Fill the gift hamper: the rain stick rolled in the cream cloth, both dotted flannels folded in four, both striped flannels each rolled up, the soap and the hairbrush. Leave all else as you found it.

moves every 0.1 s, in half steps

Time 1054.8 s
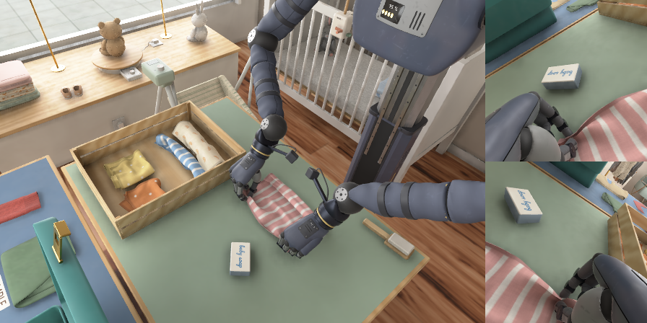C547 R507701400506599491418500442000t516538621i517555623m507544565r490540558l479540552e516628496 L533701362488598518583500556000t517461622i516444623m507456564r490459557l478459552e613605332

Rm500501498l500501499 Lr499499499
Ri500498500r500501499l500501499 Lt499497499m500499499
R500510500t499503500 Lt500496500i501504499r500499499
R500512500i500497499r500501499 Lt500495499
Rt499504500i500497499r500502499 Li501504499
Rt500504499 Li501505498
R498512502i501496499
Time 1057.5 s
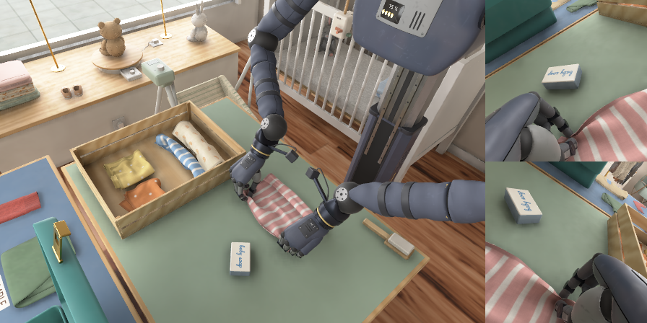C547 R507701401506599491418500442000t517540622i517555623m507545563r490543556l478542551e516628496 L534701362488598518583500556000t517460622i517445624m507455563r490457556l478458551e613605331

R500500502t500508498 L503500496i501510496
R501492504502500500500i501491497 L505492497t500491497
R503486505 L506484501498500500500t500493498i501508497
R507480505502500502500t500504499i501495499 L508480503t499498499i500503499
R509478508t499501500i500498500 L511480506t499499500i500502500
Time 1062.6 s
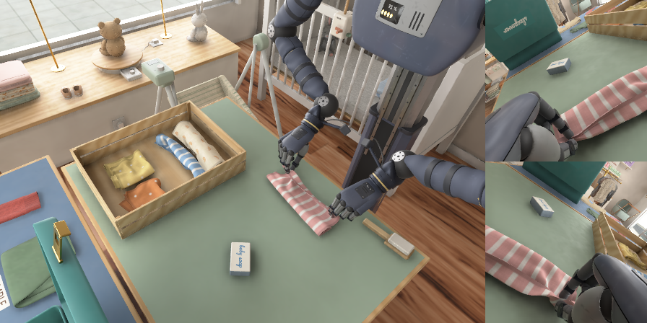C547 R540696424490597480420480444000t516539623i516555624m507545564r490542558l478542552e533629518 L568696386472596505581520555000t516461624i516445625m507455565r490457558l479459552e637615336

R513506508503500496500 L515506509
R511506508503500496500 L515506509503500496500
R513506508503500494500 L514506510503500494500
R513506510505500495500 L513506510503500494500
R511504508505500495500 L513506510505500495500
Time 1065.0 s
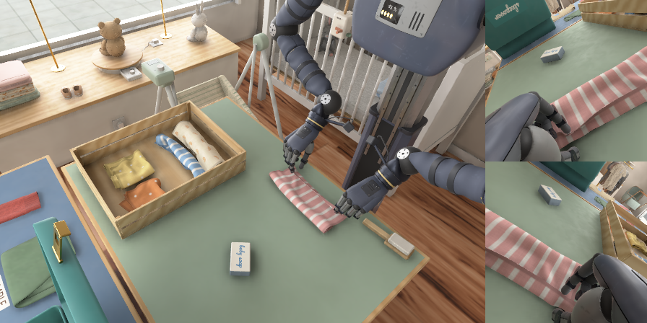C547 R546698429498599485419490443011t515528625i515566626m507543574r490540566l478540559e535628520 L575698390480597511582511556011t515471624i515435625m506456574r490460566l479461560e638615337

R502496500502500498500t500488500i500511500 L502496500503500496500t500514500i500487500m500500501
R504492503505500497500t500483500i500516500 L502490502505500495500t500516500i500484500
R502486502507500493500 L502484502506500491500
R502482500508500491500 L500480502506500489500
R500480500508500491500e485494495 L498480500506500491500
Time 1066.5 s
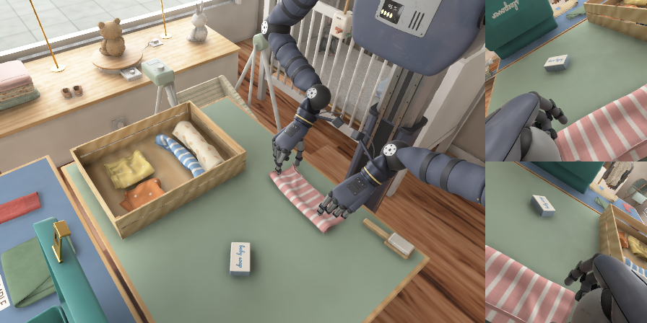C547 R538689421504599485418495443036t515511625i515582626m507543574r490540566l478540559e528627517 L563689385485598514581504558036t515488624i515418625m506456574r490460566l479461560e632609332

R483508483 L478506488
R484510485 L479510491
R486512490 L481512491
R491512492e491500490 L487512494
R495510495 L493508495
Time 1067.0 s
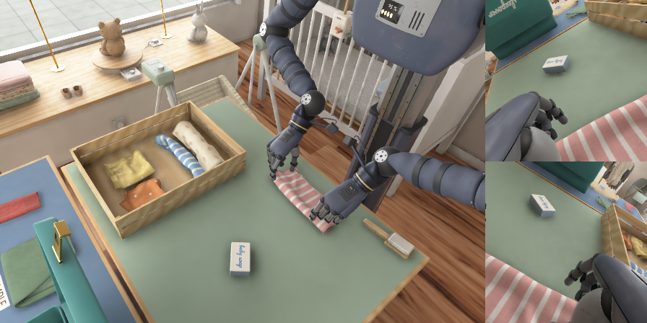C547 R534692417504599485418495443036t515511625i515582626m507543574r490540566l478540559e526628514 L558692382485598514581504558036t515488624i515418625m506456574r490460566l479461560e630610332

L496504499
R500502500
hold
hold
R498504500 L498504500
R496508497500498498500 L496510497
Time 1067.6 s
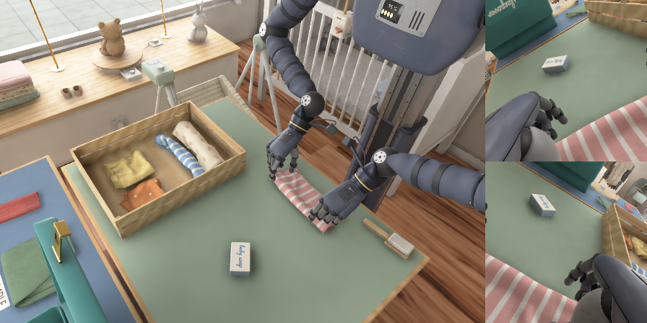C547 R533693417504599485418495443036t515511625i515582626m507543574r490540566l478540559e526628513 L558693382485598514581504558036t515488624i515418625m506456574r490460566l479461560e629610332

R495512495503498496500 L494514497503502496500e488498498
R495516495503500496500 L494516497e486498498
R497518495503500496500 L494518497
R498518498 L500518500500500498500
R502516498 L502516502
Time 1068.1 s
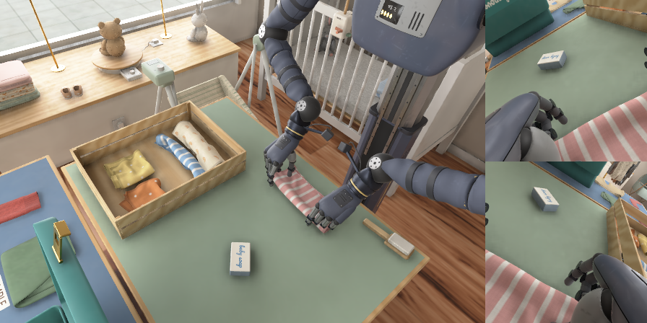C547 R532697416507599487418498443036t515511625i515582626m507543574r490540566l478540559e525628512 L557697381487598516582502558036t515488624i515418625m506456574r490460566l479461560e627611333

R502514500 L500514502
R500510500 L500510502
R500506500 L498506500
R500504500
hold
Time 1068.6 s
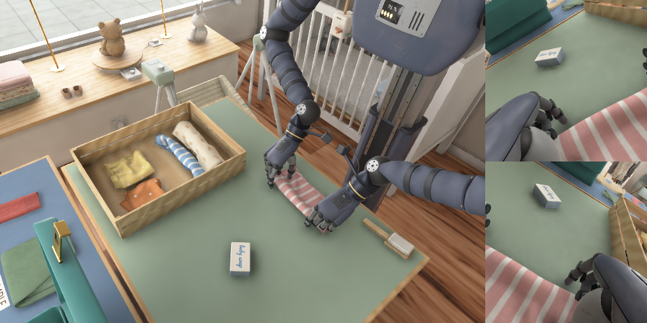C547 R533700416507599487418498443036t515511625i515582626m507543574r490540566l478540559e526629511 L556700382487598516582501558036t515488624i515418625m506456574r490460566l479461560e627612334

L502500500
hold
hold
hold
Rt500507500i500496500 Lt500494500i500505500
hold
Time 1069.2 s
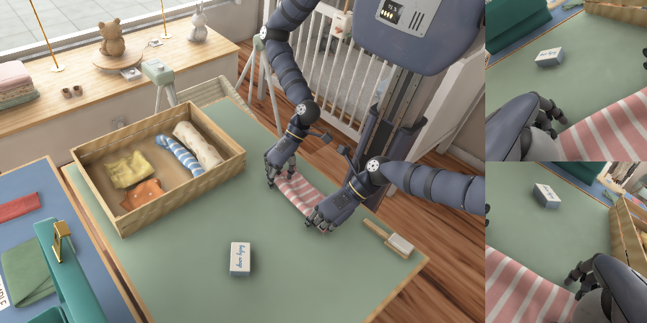C547 R533700416507599487418498443032t515514625i515580626m507543574r490540566l478540559e526629511 L557700382487598516582502558032t515486624i515421625m506456574r490460566l479461560e627612334

Rt500506500i500495500 Li500505500
Rt500505500i500495500 Lt500496500i500505500
Ri500494500
Rt500504500i500494500 Lt500497500i500505500
Rt500505500i500494500 Lt500497500i500504500
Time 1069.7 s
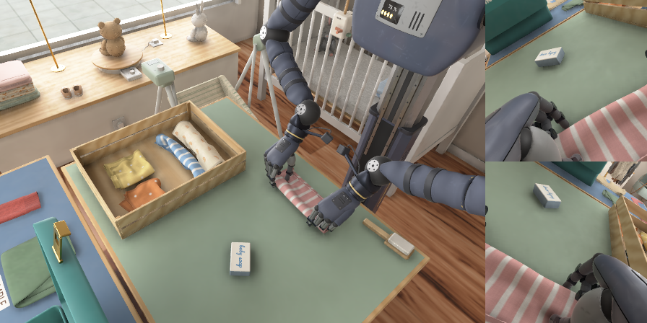C547 R533700416507599487418498443021t515521625i515572626m507543574r490540566l478540559e526629511 L557700382487598516582502558023t515480624i515427625m506456574r490460566l479461560e627612334

Rt500505500i500494500 Li500504500
Rt500505500i500494500 Lt500497500i500504500
Rt500506500i500494500 Lt500497500i500504500
Rt499506500i500494500 Lt500497500i500504500
Rt499506499i500493499 Lt500497500i500504500
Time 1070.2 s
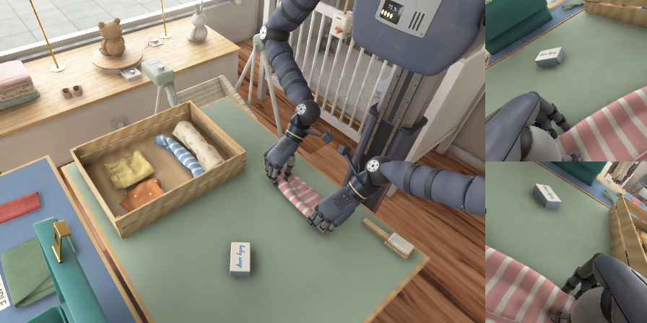C547 R533700416507599487418498443011t515528625i515564626m507543574r490540566l478540559e526629511 L557700382487598516582502558017t515476624i515432625m506456574r490460566l479461560e627612334

Rt500507499i501492499 Lt500497500i500504500
Rt500506500i501494500 Lt500497500i500504500
Ri500495500 Lt500497500i500505500
Rt500505500i500495500 Lt500497500i500505500
Rt500506499i501494499 Lt500496500i500505500
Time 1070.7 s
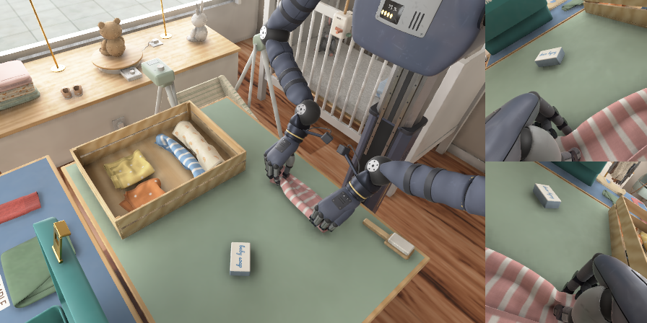C547 R533700416507599487418498443000t515535625i516556626m507543574r490540566l478540559e526629511 L557700382487598516582502558009t515472624i516440626m506456574r490460566l479461560e627612334

Rt500507499i501494499 Lt500496500i501505500
Ri501493499 Lt500496500i501505500
Rt500506500 Lt500496500i501506500
Rt501505498 Lt500496500i501506500
Rt501511497i502489497m500500498r500501499l501500499 Lt500495500i501506499
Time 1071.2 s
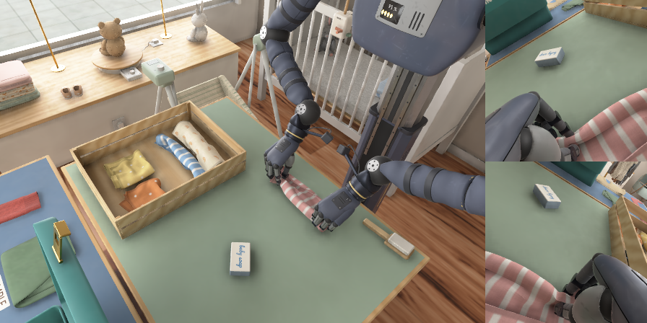C547 R533700416507599487418498443000t515537625i516554626m507543574r490540566l478540559e526629511 L557700382487598516582502558002t515468625i517446626m506456574r490460566l479461560e627612334

Rt502515495i503484495m500500497r500500497l501500497 Lt500495500i501507498
Rm500500497 Lt500494500
Rt501516495m500500497r500500497 Lt500493499
Ri501485495m500500497r500500497l500500498 Lt500492499i500504499
Rm500500497l500500498 Lt500495499i500501500
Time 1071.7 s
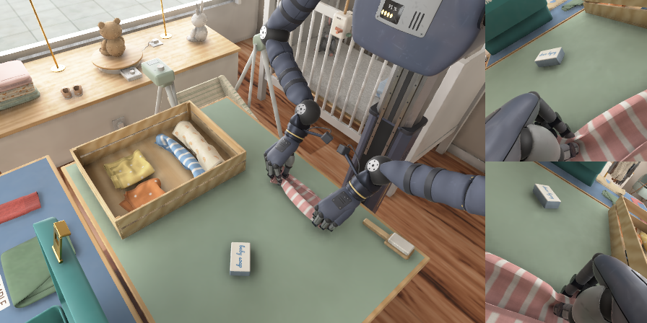C547 R533700416507599487418498443000t515537626i517553626m507543569r491540561l479540555e526629511 L557700382487598516582502558000t515465625i517448626m506456574r490460566l479461560e627612334

Rm500500497r500500497l500501498 Lt501491497i501506498m500500499r500500499l500499499
Rm500500497l500501498 Lt501486496i502512496m500500497r500500497l500500498
Rm500500497r499501497l500501498 Lt501484495i502514495l501500497
Rm500500497l500501498 Lt501485495m500500497r500500497l501500497
Rl500501498 Lm500500497r500500497
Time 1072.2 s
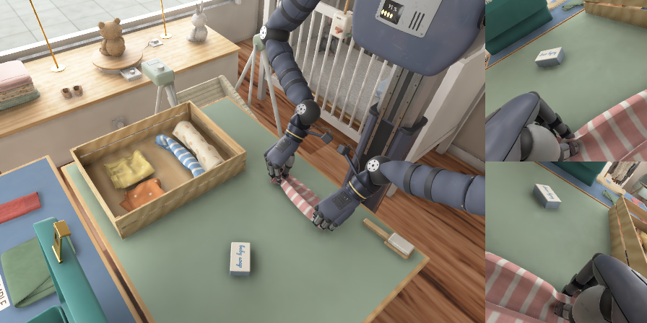C547 R533700416507599487418498443000t515537625i516553626m507543565r490541558l478541552e526629511 L557700382487598516582502558000t515464625i517449625m506456571r490460563l479461557e627612334

Rm500501498r500501499 Lt501484495m500500497r500500497l500500497
Lm500500497r500500497
Rm500501499r500502499 Lm500500497r500500497l500500498
Lm500500497r500499497l500499498
Lm500500497
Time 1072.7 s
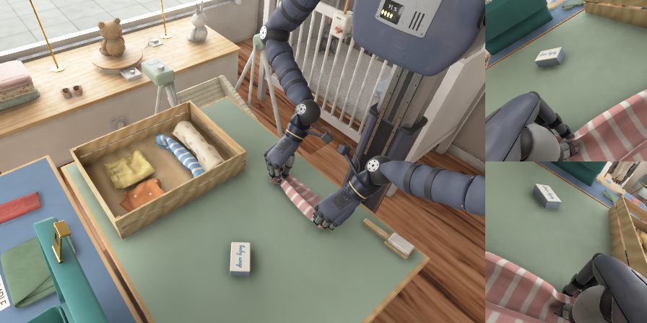C547 R533700416507599487418498443000t515537625i516553626m507545563r490543556l478542551e526629511 L557700382487598516582502558000t515464625i517449625m506456566r491460558l479460553e627612334

Lm500500497
Lm500499498r499499499l500499499
Lm500499498
Ll500499499
Lr500499499l500499499
hold
Lr500499499
Lr500499499
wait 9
R500498500t502518493i503483493 L500498500t502482494i503515494
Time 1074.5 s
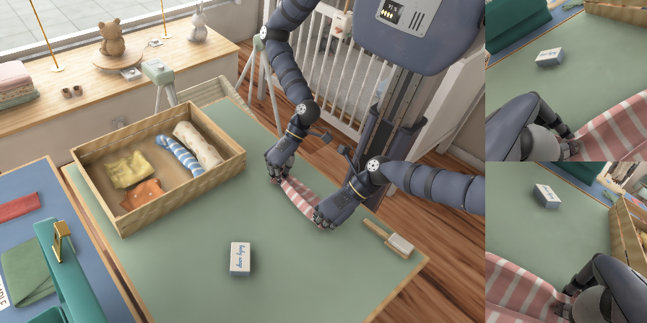C547 R533699416507599487418498443000t515537625i517554626m507545563r490543556l478542551e526629511 L557700382487598516582502558000t515464625i517449625m506455563r490457556l478458551e627612334

R500494500500500502500t502519493i503482493 L500494500500500502500t502481494i503516494
R500490500497500504500 L498490500499500504500t501480493i501517493
R500486500495500503500 L500486500497500504500
R502482500495500505500 L500482502495500505500i502517493
R502478500497500506500 L500478502495500507500i499516493
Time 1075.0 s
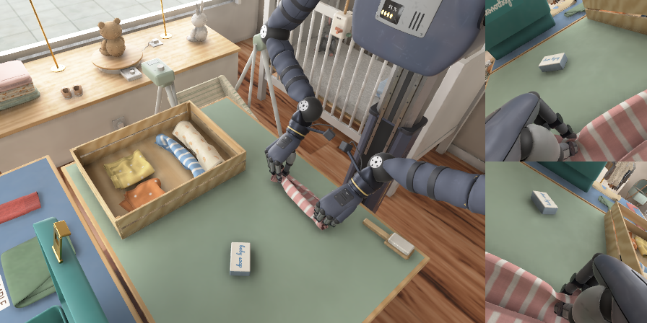C547 R533696416504599484418494443000t516538625i518554626m507545563r490543556l478542551e527629513 L556696382484598513582506558000t513463625i517450625m506455563r490457556l478458551e628612334

R500476500497500508500 L500476500497500508500e503494494
R498474498495500507500 L500476500497500508500
R500476500493500507500 L500474500495500507500
R500474500492500509500 L500474500492500509500
R500472500494498511500e497494506 L498472500492500509500
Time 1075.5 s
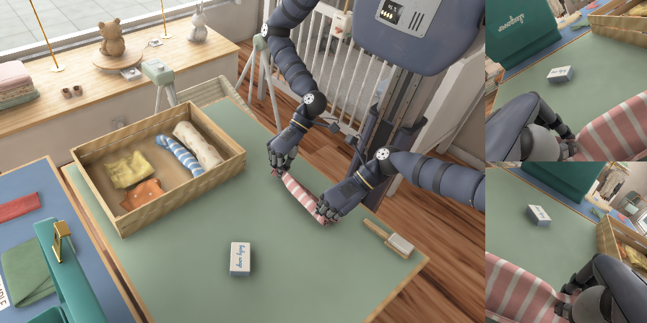C547 R532689416497598479419485443000t516538625i518554627m507545563r490543556l478542551e528628515 L556689381476597508581515557000t513463625i517450625m506455563r490457556l478458551e630611333

R498470498494498511500 L498472500494500511500
R496468497492500511500 L496470497492500511500
R496468497492500511500 L496468497492500511500
R496466497492500513500 L496466497492500513500e503494494
R494466497492500513500 L496466497492500513500
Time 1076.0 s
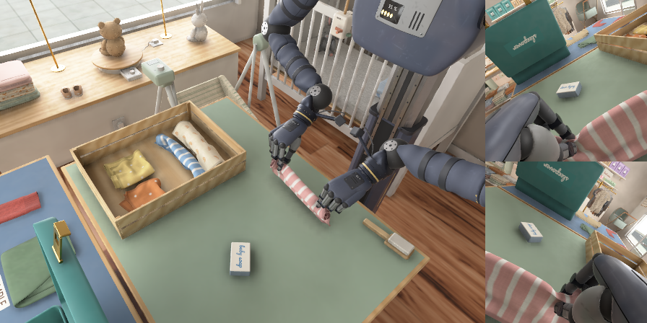C547 R531680415486595472422472444000t516538625i518554627m507545563r490543556l478542551e528627517 L555680380466594502579527555000t513463625i517450625m506455563r490457556l478458551e632610332

R495468495490500511500 L494466497492500513500
R495470495492500511500 L494470497492500511500
R498476498494500509500 L496476497492500509500
R498482498495500507500 L498482500495500507500
R498490500 L500490500
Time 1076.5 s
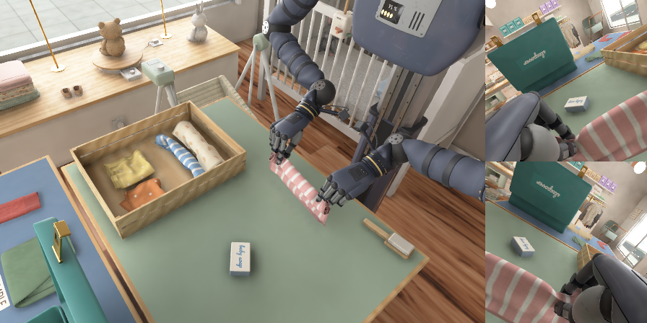C547 R530674414479592466424463446000t516538625i518554627m507545563r490543556l478542551e528627518 L553674380459591496576537554000t513463625i517450625m506455563r490457556l478458551e633609332

hold
hold
hold
hold
hold
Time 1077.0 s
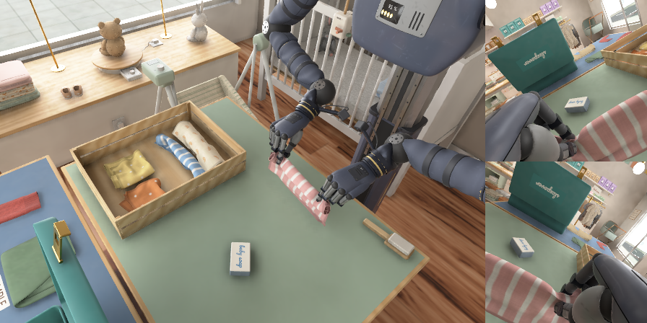C547 R530674414479592466424463446000t516538625i518554627m507545563r490543556l478542551e528627518 L553674380459591496576537554000t513463625i517450625m506455563r490457556l478458551e633609332

hold
hold
hold
hold
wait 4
R496502497 L496502497
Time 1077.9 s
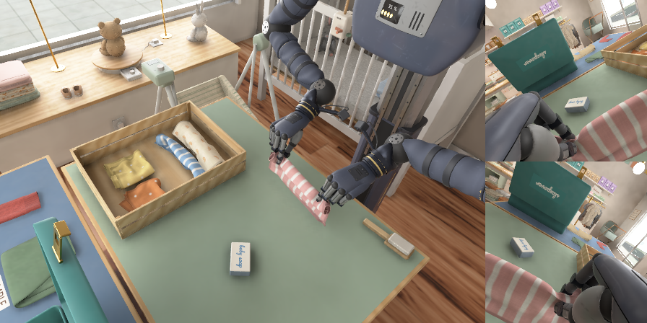C547 R530674414479592466424463446000t516538625i518554627m507545563r490543556l478542551e528627518 L554674380459591496576537554000t513463625i517450625m506455563r490457556l478458551e633609332

R491504492500500502500 L491504494498500502500
R486506490497500504500e491500490 L486506490497500504500
R484508489497500504500 L484508489497500504500
R484512489495500505500 L484512489497500506500
R486514490495500507500 L485514491495502507500
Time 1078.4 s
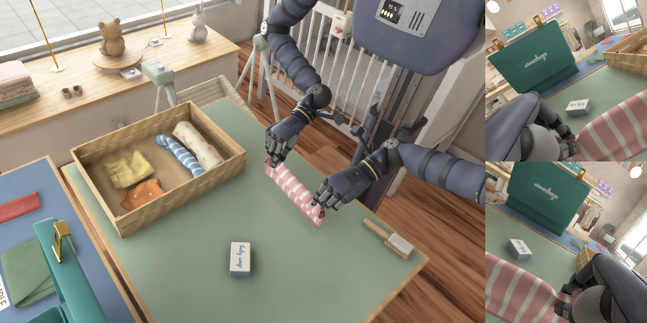C547 R526675411477591465425460447000t516538625i518554627m507545563r490543556l478542551e527627516 L550675377457590494575540553000t513463625i517450625m506455563r490457556l478458551e632610332

R489516494492500511500 L489518492492500511500
R493518495492500513500 L493518493492500513500e492514511
R500520500494500509500 L498518498494500511500
R504518503497500506500 L502516502
R509514506 L509516508498500502500
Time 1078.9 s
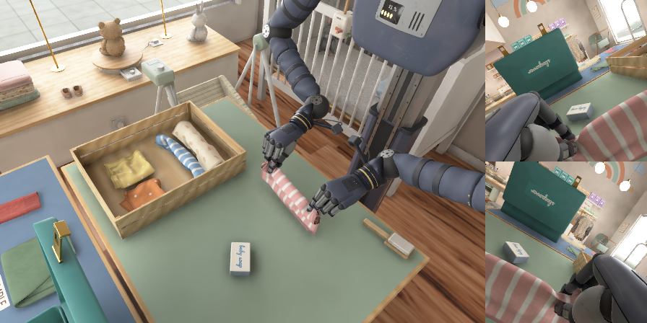C547 R524680410469586460429451450000t516538625i518554627m507545563r490543556l478542551e529629515 L548680376449585490571549550000t513463625i517450625m506455563r490457556l478458551e631613335

R513512508 L513514508
R514512510 L516512511500500500500
R516512513 L516510511
R516512511500500498500 L516510511502500498500
R514510510501500496500 L514510510503500496500
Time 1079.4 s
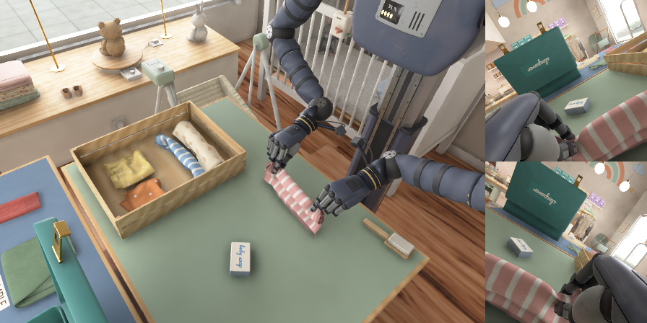C547 R528683413469586459429451450000t516538625i518554627m507545563r490543556l478542551e532629516 L552683379449585490571549550000t513463625i517450625m506455563r490457556l478458551e633616337

R514510510503500494500 L516510511503500494500
R516510513505500495500 L516510511503500492500e500500500
R516510511505500493500 L516510511505500493500e498498500
R514510510506500491500 L514510510505500493500
R513510510508500489500 L514510510508500489500
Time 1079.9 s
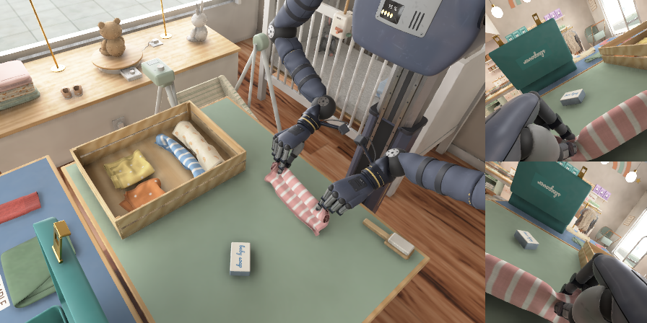C547 R532686416474589463426457448000t516538625i518554627m507545563r490543556l478542551e533629518 L556686382454588493574543552000t513463625i517450625m506455563r490457556l478458551e633616337

R514512510510500487500 L515512509510500486500
R514512510511500484500e490498498 L513510508511500484500
R513510508513500482500 L513510508511500482500
R511510508513500480500 L513510510513500480500
R511510508513500480500 L511510508515500480500
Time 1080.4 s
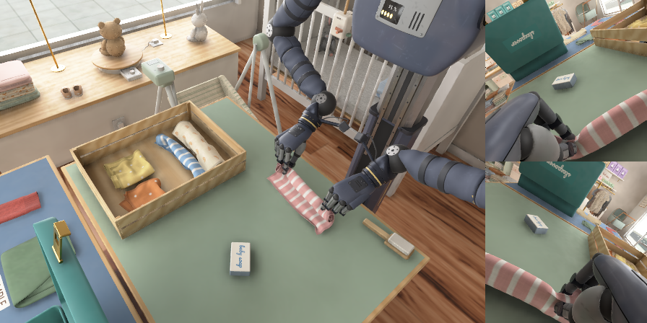C547 R536689419488595473421474444000t516538625i518554627m507545563r490543556l478542551e531628518 L561689385468595503579525555000t513463625i517450625m506455563r490457556l478458551e634614336

R509510508516500478500 L511510508516500478500e490486488
R509510506516500478500 L509510506516500478500e486484488
R509508506516500476500 L507510505516500476500e484484487
R507508505518500475500 L508508503516500474500
R505508505518500475500 L507508505516500474500
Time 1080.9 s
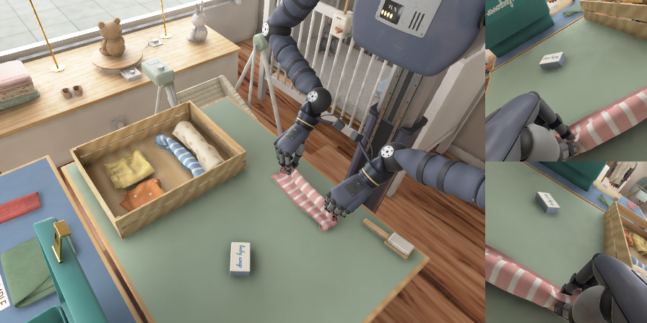C547 R540692421508599487418499443000t515538625i519554627m507545563r490543556l478542551e528628516 L564692387488598517582500557000t513463625i517450625m506455563r490457556l478458551e631610332

R505508505518500475500 L505508505516500474500
R506510503518500475500 L504508503516500474500
R504510503516500474500 L504508503518500475500e472478487
R502508502516500474500 L504508503518500475500
R502508502516500476500 L502508500516500474500
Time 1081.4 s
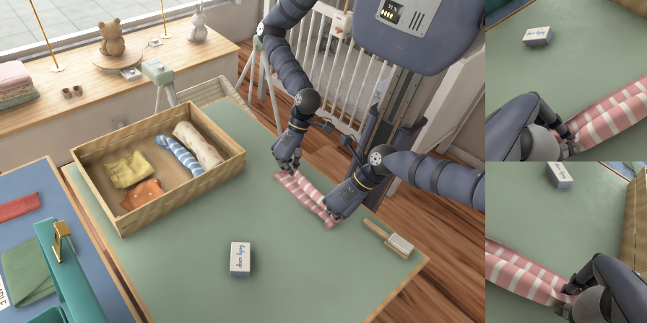C547 R542695422531595503421527445000t515538625i519554626m507545563r490543556l478542551e523627512 L566694388510594533579472555000t513463625i517450625m506455563r490457556l478458551e625606329

R502508500518500477500e476496476 L502510500516500474500
R500508500518500477500 L502510500516500476500
R498508500516500474500 L500508500516500476500
R496508497516500474500 L496508497516500474500
R493508495516500476500 L493508495516500474500e458478497
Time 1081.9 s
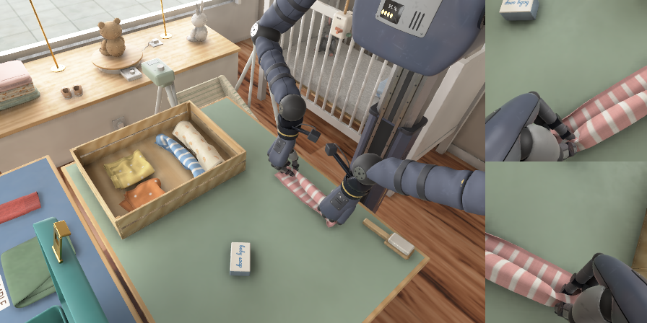C547 R542696423551584517430552451000t515538625i519554626m507545563r490543556l478542551e518627505 L567696389530583546569448549000t513463625i517450625m506455563r490457556l478458551e617601328

R491508492516500476500 L491508492516500476500e458480499
R487508492516500478500 L487506492516500478500
R487506492513500482500 L487506492513500480500
R489504492510500486500 L489504492510500486500
R493502495508500489500 L493502495508500489500
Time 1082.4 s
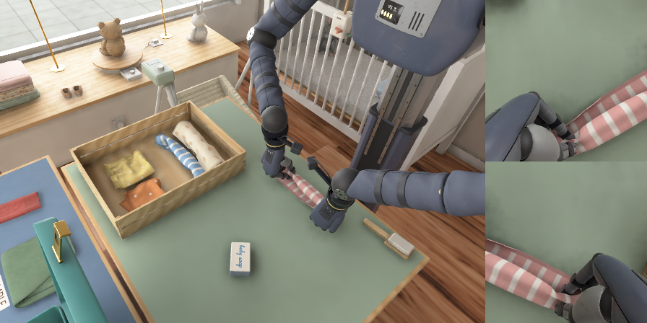C547 R540698421565571527441570459000t515538625i519554626m507545563r490543556l478542551e515627497 L564698387544570556558430541000t513463625i517450625m506455563r490457556l478458551e608598329

R496500497
hold
R500500500
hold
hold
R494500497 L496500497
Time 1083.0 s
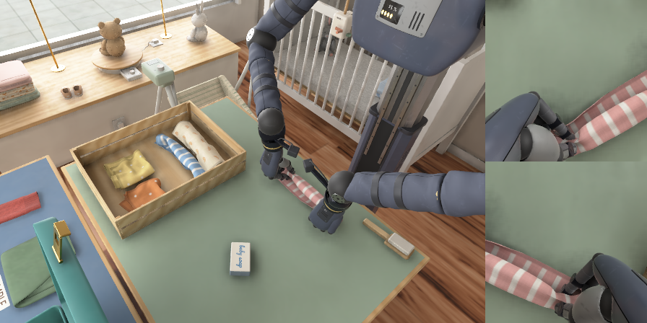C547 R540698421567569528443572460000t515538625i519554626m507545563r490543556l478542551e515627496 L564698387546568557557428540000t513463625i517450625m506455563r490457556l478458551e607598329

R491498494 L495500495
R491498492 L493498495
R491498494 L493498495
R494498497
hold
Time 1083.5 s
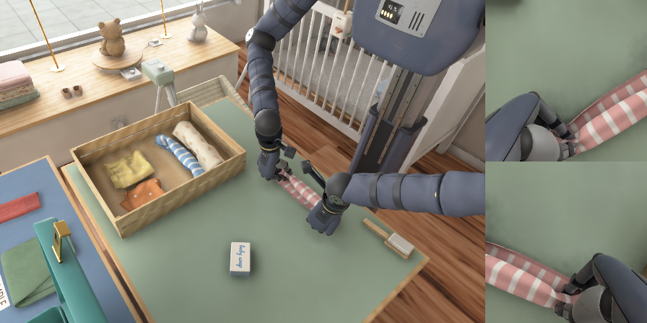C547 R537697419567569528443572460000t515538625i519554626m507545563r490543556l478542551e514627495 L562698386546568557557428540000t513463625i517450625m506455563r490457556l478458551e607598329

hold
Rt502515495i501484494m500500501 L500498500t504483495i502514495m500500501r500500501l500500501
R500498500t501505497i499495497m500499505r500499502l501498502 L500496500t503493497i500502498m500501505r500501504l500500503
R500496500t500493499i496509499m500501507r500498507l500499504 L500496500t503505499i499489500m500502508r500502508l501502506
R500496500t500490499i496514499m499499509r500498509l500498505 L500496500t503510500i498483501m500500506r500501505l501502507
R502496500t500488500i497513499m499499507 L500496500t502512500i498484500m500500503
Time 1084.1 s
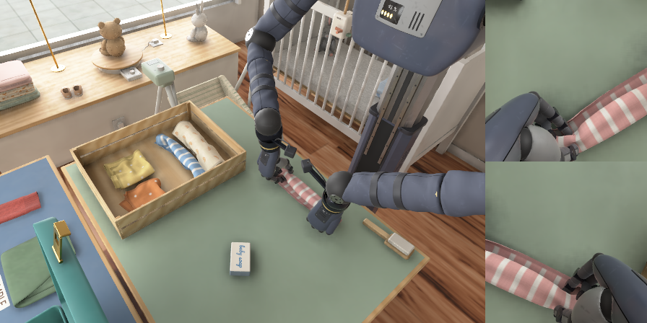C547 R537697419567569528443572460004t515533624i516560625m506544570r490540562l478540555e514627495 L562697386546568557557428540003t515467624i516441625m506457570r490459562l479460557e607598329

R500496500t500493501i499507500m500500502r500500504l500500502 L500496500t500507500i499492500m500500502r500500502l500501503
R500496500t500498500i499501500m500500501l500500502 L500496500t500502500m500500502
R500496500i500499500m500500501 L500496500i500501500m500500502r500500502
Ri500499500l500500502 Lt500499500m500500502r500500502
Rl501500502 Lm500500502
Lm500500502r500501501
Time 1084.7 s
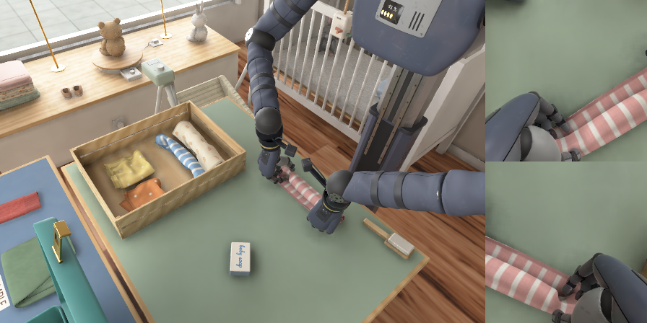C547 R538696419567569528443572460013t515527624i515567625m506543574r490540566l479539559e514627495 L562696386546568557557428540013t515473624i515433625m506457573r490459566l478461560e607597329

hold
Rt500495500i500505500 Lt500505500i500496500
R498498498t500487500i500513500 L498498500t500513500i500487500
R494496497 L494498497i500488500
R491496494 L491496494
R489494492 L491494492
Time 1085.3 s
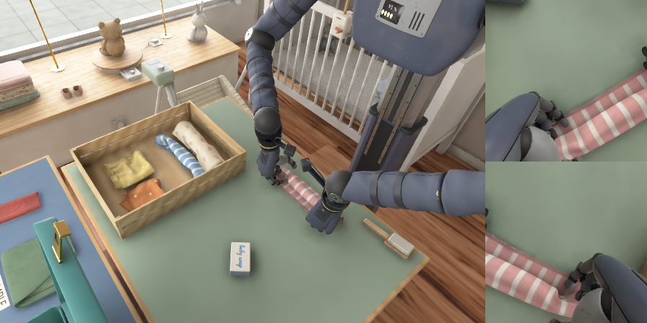C547 R537695419567569528443572460030t515515624i515577625m506544574r490540566l479539560e514627494 L561695385546568557557428540030t515485624i515423625m506457574r490460566l478461560e606597329

R489492492i500503500 L489492492i500496500
R489488492 L491490492
R493486495498498502500i500501500 L493486495500502502500i500499500
R496484497493496503500i500499500 L496484497497502506500i500501500
R500480500489496508500i500499500 L498480500494506513500e506480489
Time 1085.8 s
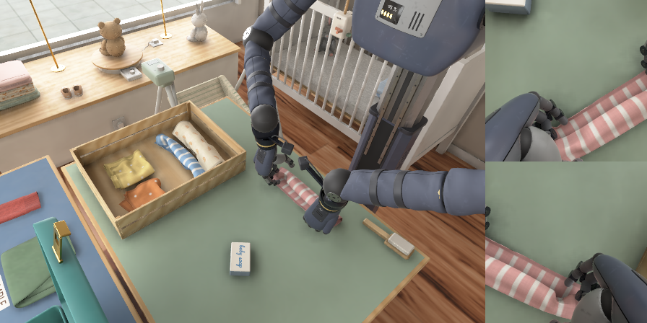C547 R534692417565570528442570458033t515514624i515580625m506544574r490540566l479539560e512626494 L559692383545569556558429540033t515486624i515420625m506457574r490460566l478461559e606595328

R502476500484494514500 L500476502491508521500
R502476500479490519500 L500474502488510526500
R504478501476488522500 L502476502485512530500
R504480501476490524500 L502480502483512530500
R504486501478490525500 L504486503483512528500
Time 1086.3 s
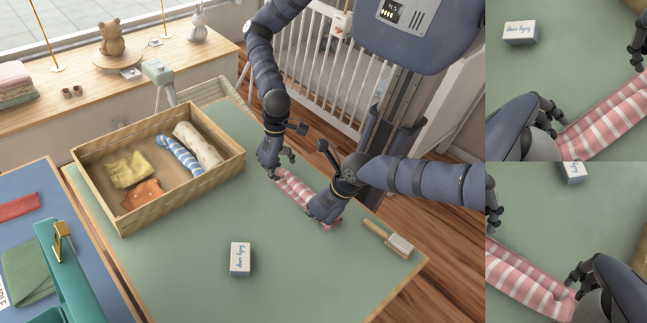C547 R534687417550585518436550442032t515514624i515579625m506544574r490540566l479539560e512623502 L558687383532584543576450541032t515486624i515421625m506457574r490460566l478461559e612592325

R506492501480490523500 L503492505484512526500
R508496501482490521500 L505498507484510524500
R510500504484492522500e507498521 L507500505484508524500e524518502
R509500506486492522500e509500520 L509500508484508524500
R513500506486492522500e516502523 L511500510484510522500
